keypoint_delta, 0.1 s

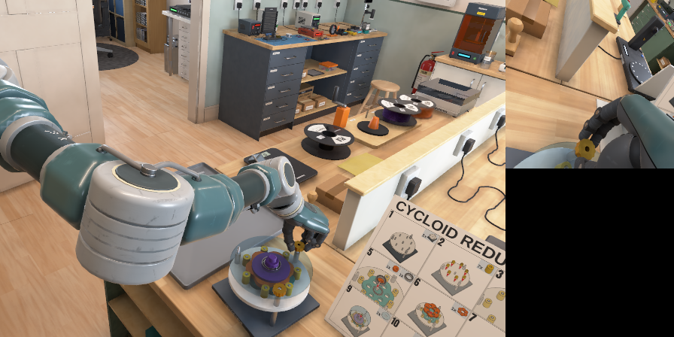R 162 537 608, 0 100 3, 93 -1 37, 17, tips 15 31 124, 24 63 125, 6 63 125, -10 43 56, -22 42 51. Base. Camera 659, 6 51 86, 99 -12 0

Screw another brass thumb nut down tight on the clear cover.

R499501500514500508488500493t503521492i498487495m500490496r500500500l500500500 B500500500
